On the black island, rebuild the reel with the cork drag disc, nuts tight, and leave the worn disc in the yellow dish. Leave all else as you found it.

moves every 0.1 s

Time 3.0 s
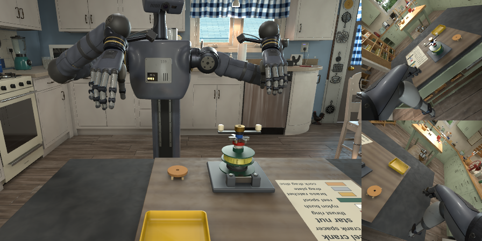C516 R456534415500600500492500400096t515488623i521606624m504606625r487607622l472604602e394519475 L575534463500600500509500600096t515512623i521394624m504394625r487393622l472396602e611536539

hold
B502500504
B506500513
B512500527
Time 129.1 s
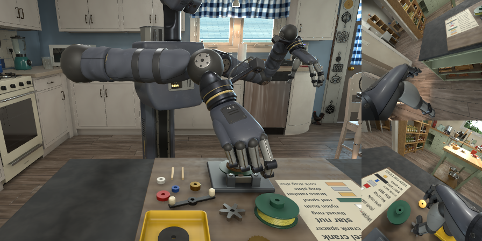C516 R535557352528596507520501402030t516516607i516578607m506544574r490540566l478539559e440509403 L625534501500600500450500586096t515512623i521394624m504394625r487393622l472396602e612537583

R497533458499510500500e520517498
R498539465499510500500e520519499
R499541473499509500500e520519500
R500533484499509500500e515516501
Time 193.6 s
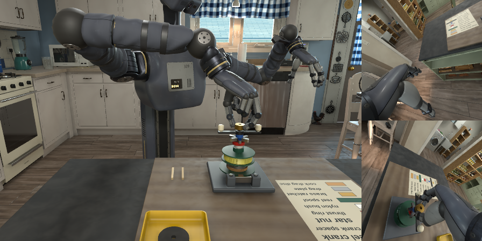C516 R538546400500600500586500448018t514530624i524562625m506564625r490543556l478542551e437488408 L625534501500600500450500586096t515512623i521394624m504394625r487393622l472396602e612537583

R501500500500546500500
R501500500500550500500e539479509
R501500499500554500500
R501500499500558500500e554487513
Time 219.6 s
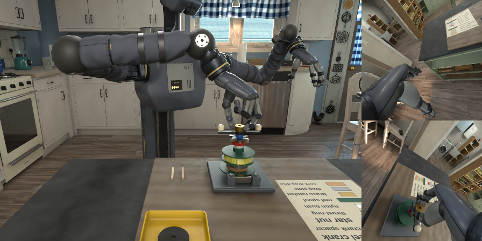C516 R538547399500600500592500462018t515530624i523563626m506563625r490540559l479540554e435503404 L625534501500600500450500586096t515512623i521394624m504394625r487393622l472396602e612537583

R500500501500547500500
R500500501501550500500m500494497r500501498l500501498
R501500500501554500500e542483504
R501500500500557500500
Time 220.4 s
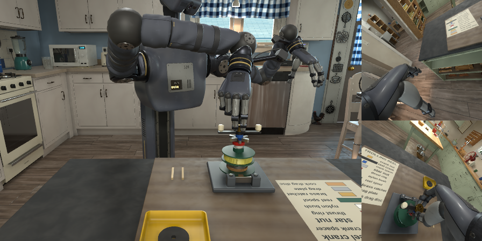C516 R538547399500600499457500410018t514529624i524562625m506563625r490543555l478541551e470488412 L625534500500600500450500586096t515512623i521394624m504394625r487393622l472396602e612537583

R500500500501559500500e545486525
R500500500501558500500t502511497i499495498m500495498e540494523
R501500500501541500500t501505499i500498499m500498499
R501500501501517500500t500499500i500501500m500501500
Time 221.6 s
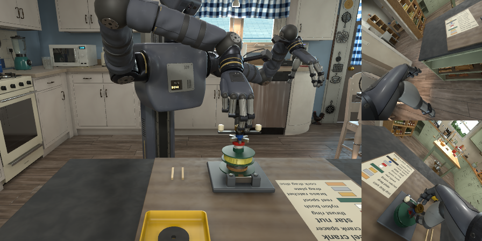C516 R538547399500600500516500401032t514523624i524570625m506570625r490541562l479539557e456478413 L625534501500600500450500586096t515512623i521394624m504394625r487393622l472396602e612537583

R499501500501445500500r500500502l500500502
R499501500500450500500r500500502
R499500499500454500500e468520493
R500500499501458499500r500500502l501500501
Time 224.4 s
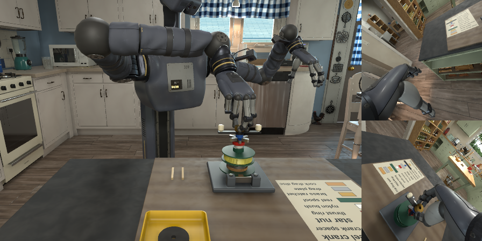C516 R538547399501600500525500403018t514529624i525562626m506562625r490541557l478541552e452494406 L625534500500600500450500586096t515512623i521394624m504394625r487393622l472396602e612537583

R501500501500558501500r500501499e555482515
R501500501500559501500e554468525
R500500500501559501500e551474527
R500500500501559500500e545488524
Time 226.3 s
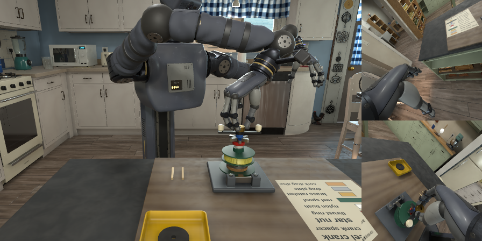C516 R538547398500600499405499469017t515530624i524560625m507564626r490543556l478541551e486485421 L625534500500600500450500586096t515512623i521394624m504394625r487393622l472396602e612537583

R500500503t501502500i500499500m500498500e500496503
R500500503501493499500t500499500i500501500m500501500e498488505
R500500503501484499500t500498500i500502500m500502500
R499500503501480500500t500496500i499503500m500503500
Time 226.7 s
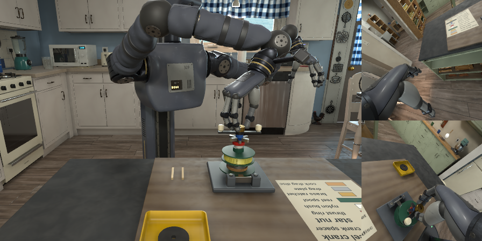C516 R538547399500600500410500457022t515528624i524563626m507567626r490543556l478541551e485482422 L625534501500600500450500586096t515512623i521394624m504394625r487393622l472396602e612537583

R500500502500479500500t500503499i499498499m499496498r500497510l501498508
R500500501500478500500t501510498i499494498m499493497r500497508l501498507
R500500501500480500500t501515497i499491498m499490497r500499504l500499503
R500500501500488500500m500493498r500500497l500500498
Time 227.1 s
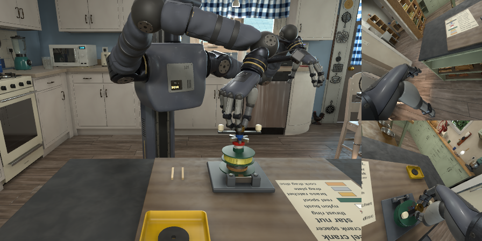C516 R538547399500600500426500433018t516530624i524563626m506563625r490540563l479540557e480479421 L625534501500600500450500586096t515512623i521394624m504394625r487393622l472396602e612537583

Rt499510497m500495498
Rr500500497l501501498
Rt499511497m500495498r500500497l501501498
R500500500500504500500t499514496i498490497m500493498l500501498e503499502
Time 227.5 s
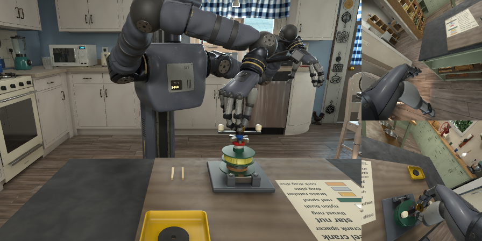C516 R538547399500600500426500433018t517530624i524563626m506563625r490540559l479540554e480479420 L625534500500600500450500586096t515512623i521394624m504394625r487393622l472396602e612537583

R500500500500523500500t499515496r500501497l500500498e514505505
R500500500500540500500l500501498
R501500500500530500500t501514496i499491497
R500500501501511500500t504516495m499491496r499501499l500501499
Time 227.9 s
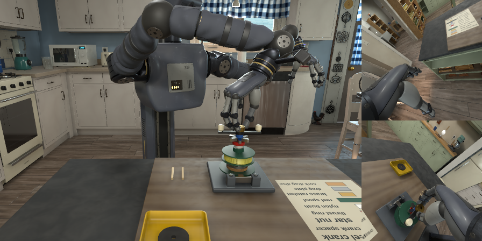C516 R538547399500600499406500467018t511530624i524561625m507565626r491541557l479541551e486483422 L625534500500600500450500586096t515512623i521394624m504394625r487393622l472396602e612537583

Rt506515496m499489496
Rt507516496r499501499
Rt505512497i498495498m500493497
Rt501504499i499498499m500497499
R499497502t499499500i500501500m500501500r500499500
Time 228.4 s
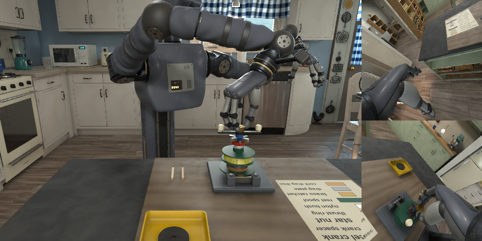C516 R538547399500600500405500468019t512530624i524562625m506566626r490542556l478542551e486483422 L625534500500600500450500586096t515512623i521394624m504394625r487393622l472396602e612537583

R499486502t499498500i500502500m500502500
R499474502500498500500t499497500i500503500m500503500
R494462506500488500500t500495500i500506500m500505500r500500501l500499501
R488456511500478500500t502487500i500514500m500512499r500500502l500498504e473466507
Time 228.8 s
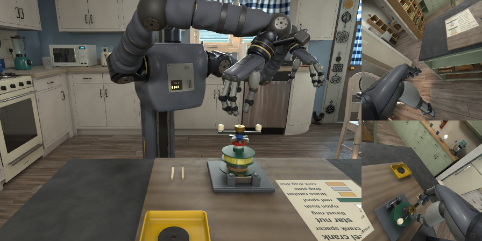C516 R537535401500600500410500456028t511525624i525567625m506570626r490541557l478541552e483478423 L625534501500600500450500586096t515512623i521394624m504394625r487393622l472396602e612537583

R478460519500472500500t503483500i499519500m500516499r500499506l500499503e460463506
R471470525500470500500r500499504l501499505e453463508
R475485523500469500500e457471509
R483497515500472500500t501497500r500501504l501499504e466484504
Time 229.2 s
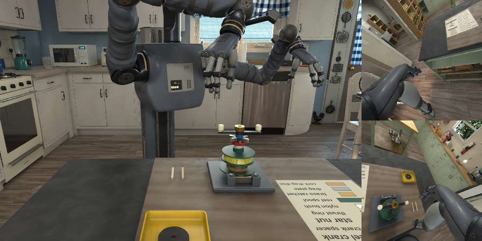C516 R526524410500600499439500421059t514510624i524584625m506585625r490540561l479539557e465462427 L625534501500600500450500586096t515512623i521394624m504394625r487393622l472396602e612537583

R492502507500483501500r500500504
R499502501500494500500r500501503
R501501500r500500502l500500501
hold
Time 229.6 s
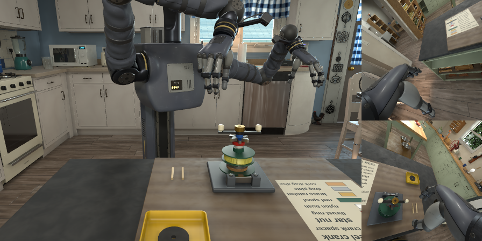C516 R525525411500600499447500415061t515509624i524584625m506585625r490541566l479539559e460461427 L625534500500600500450500586096t515512623i521394624m504394625r487393622l472396602e612537583

hold
hold
hold
hold
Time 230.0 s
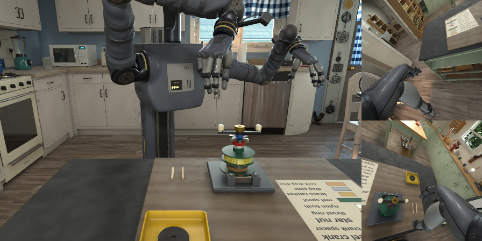C516 R525525411500600499447500415061t515509624i524584625m506585625r490540566l478539560e460461427 L625534500500600500450500586096t515512623i521394624m504394625r487393622l472396602e612537583

hold
hold
hold
hold
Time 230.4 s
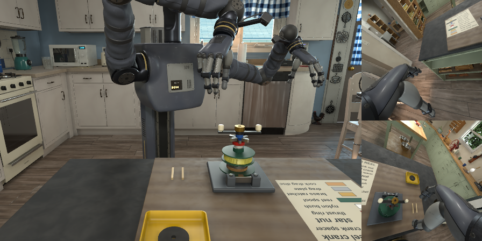C516 R525525411500600499447500415061t515509624i524584625m506585625r490540566l478539560e460461427 L625534501500600500450500586096t515512623i521394624m504394625r487393622l472396602e612537583

done
